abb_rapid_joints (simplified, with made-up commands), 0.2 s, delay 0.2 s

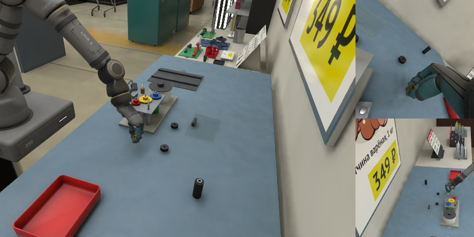R joints -34 20 -15 119 -56 28 98, 486 78 40, 0 0 -100, 87 -50 0, 7, tips 12 27 105, 18 47 106, 3 48 105. Torso joints 532. Base. Camera 759 -486 528, -20 81 -55, 95 29 9
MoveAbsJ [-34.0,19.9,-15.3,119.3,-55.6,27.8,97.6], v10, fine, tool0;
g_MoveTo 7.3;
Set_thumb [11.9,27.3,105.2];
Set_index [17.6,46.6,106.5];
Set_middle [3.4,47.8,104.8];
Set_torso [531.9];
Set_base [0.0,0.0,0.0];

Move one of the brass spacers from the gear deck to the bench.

MoveAbsJ [-33.4,23.1,-14.9,119.8,-61.2,25.5,104.3], v80, fine, tool0;
g_MoveTo 5.7;
Set_thumb [12.1,26.5,104.9];
Set_index [17.9,47.8,106.6];
Set_middle [3.4,48.9,104.9];
Set_base [-0.2,0.0,0.0];
